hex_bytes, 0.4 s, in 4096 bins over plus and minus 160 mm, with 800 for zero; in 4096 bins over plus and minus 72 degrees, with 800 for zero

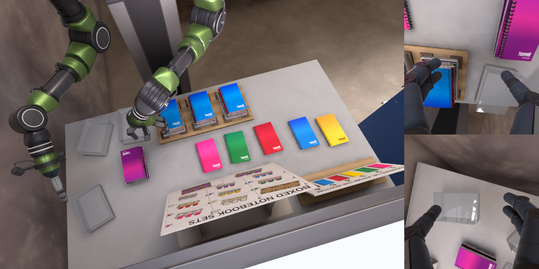R -509 721 153, -19 91 -37, -61 19 77, 102, tips 0 -60 146, 12 59 147, -12 59 146. L -239 771 353, 0 100 0, -96 0 -27, 97, tips 0 58 145, 12 -56 147, -12 -56 147. Base. Camera 881, -5 91 40, 100 6 0

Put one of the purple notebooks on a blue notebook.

803802802800800800309800800800800800800800800800AF8B1683E8007FB7EE3A6800800800800800800800800800800800800
